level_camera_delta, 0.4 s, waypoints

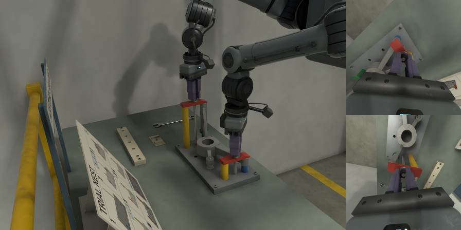R 55 361 989, 0 100 0, -71 0 -71, 16. L 166 474 784, 0 100 0, -40 0 -92, 16. Camera 587, -3 40 92, 100 6 0

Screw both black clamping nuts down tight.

R499500500500545500484 L500500500500545500484
